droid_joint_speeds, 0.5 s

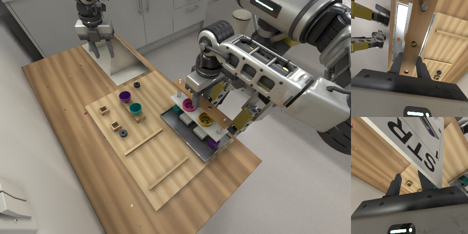R joints 88 27 -80 50 -97 96 -46, 597 -248 985, 0 0 -100, -93 37 0, 44. L joints 91 39 -87 114 92 -93 -2, 385 117 985, 0 -1 -100, 98 21 0, 35. Torso joints 418. Base. Camera 627 380 1398, -28 -49 -83, -89 46 3

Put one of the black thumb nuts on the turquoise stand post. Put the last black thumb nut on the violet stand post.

[0.02, -0.04, 0.00, -0.01, 0.00, 0.02, 0.03, 0.60, 0.03, 0.00, 0.02, 0.00, 0.03, -0.03, 0.01, 0.55, 0.000, 0.000, 0.000, 0.000]
